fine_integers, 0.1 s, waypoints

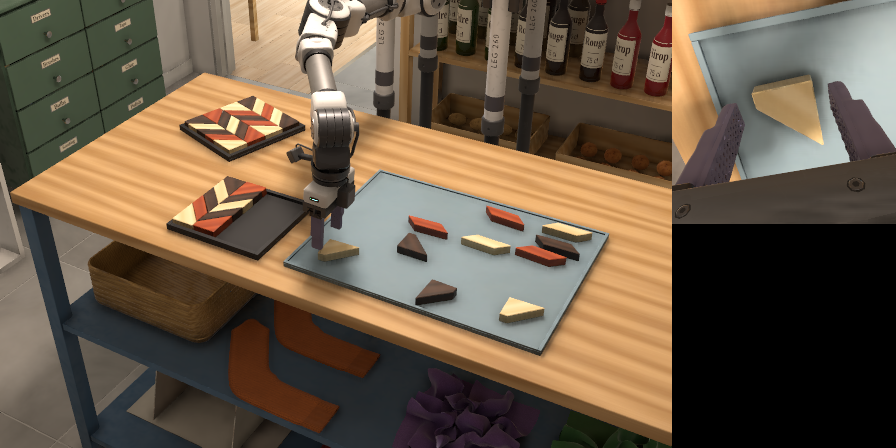R 900 137 58, 0 -7 -100, -100 -4 0, 63. Base. Camera 2058 855 1009, -71 -43 -56, -50 86 -2
89977,13687,5779,22292,-21399,847,6319,0,0,0

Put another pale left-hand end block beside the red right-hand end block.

90112,13770,4238,22314,-21382,842,6319,-1,21,-2
